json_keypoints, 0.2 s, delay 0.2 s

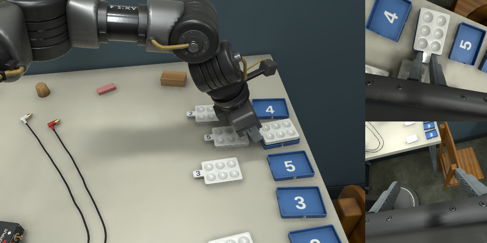R 522 -36 1160, 2 73 -68, 100 0 3, 110. L 528 632 880, 42 4 -91, 12 -99 1, 14. Camera 384 170 1414, -1 69 -72, 100 -6 -7
{"right": {"points": [519.5, -123.4, 1242.3, 457.2, -35.5, 1158.6, 587.1, -35.9, 1162.4]}, "left": {"points": [477.9, 626.6, 988.9, 529.7, 614.8, 879.9, 525.7, 648.8, 879.7]}}

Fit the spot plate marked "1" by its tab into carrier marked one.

{"right": {"points": [519.4, -123.4, 1242.4, 457.1, -35.4, 1158.7, 587.0, -35.9, 1162.4]}, "left": {"points": [477.7, 627.1, 980.3, 529.0, 622.4, 871.4, 526.6, 642.2, 871.3]}}
